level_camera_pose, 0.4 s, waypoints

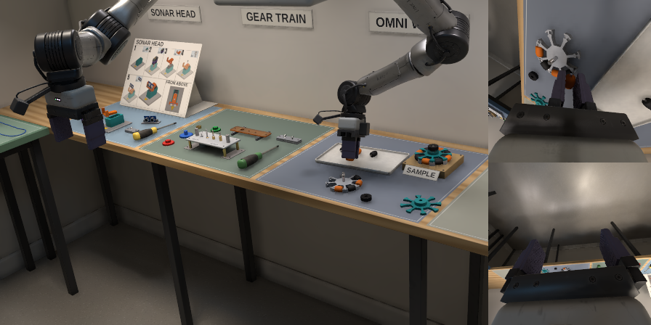R -371 396 1135, 0 100 0, -79 0 62, 94. L 226 707 1631, -16 93 -33, 44 37 82, 17. Base. Camera 1600, -4 39 92, 99 11 0
R407599534500600500421500562094 L557677658484593467544537582017 B500500500

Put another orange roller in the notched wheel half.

L555679657484593466541538583012
